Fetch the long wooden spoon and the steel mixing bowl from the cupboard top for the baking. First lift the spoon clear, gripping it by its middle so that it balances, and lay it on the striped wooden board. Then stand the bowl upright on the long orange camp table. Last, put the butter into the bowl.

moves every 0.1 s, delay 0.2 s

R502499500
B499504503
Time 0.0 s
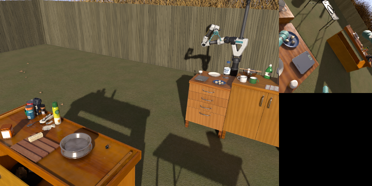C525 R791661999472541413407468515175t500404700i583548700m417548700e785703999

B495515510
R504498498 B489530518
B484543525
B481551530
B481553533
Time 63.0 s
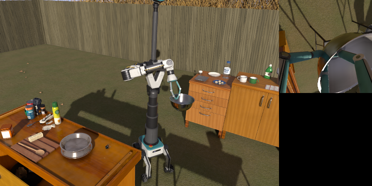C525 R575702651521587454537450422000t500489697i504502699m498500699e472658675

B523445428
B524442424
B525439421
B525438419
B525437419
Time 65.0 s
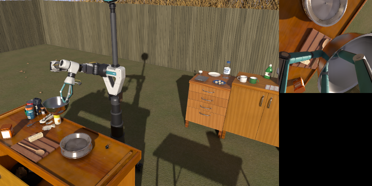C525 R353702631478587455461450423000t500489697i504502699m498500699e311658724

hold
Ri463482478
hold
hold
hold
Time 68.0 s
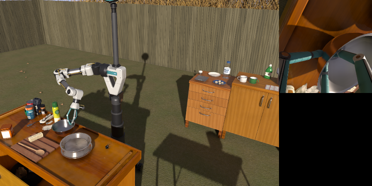C525 R344780669478588457457452423000t500489697i504502699m498500699e301692761

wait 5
R501499500500500500500t500510496i480490490m523492489
Rt500501500i500500501m500500501
Rt500499500i501500500m499501500
Rt500499500i501501500m499501500
Rt500499500i501500499m499500499
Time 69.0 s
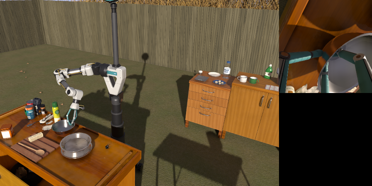C525 R344780669478588457457452423002t500488698i505502700m497501700e301692761

Rt500498499i501501499m498501499
Rt500490501i510506500m488507500
Rt500482501i515509500m478513500
Rt500480501i518511500m477514500
Rt500481501i517510500m482511500
Ri513507500m490506500
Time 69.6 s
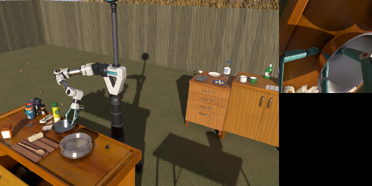C525 R344780669478588457457452423034t500473699i518510699m481510699e301692761

Rt500495500
Rt500501500i503502500
Rt500503500
hold
R501499500
R500498499
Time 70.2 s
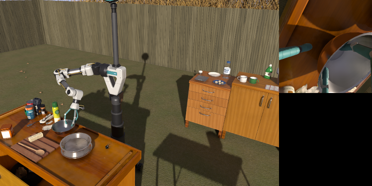C525 R344780669478588457457452423064t500460699i533519699m467519699e301692761

hold
R500497498
R501497499
R502493500
R503487502
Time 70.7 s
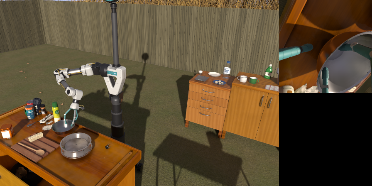C525 R343780668478588457457452423064t500461699i533519699m467519699e301692761

R504478505
R504469507
R502459507e497479514
R497448505e498476517
R490447500500504499500
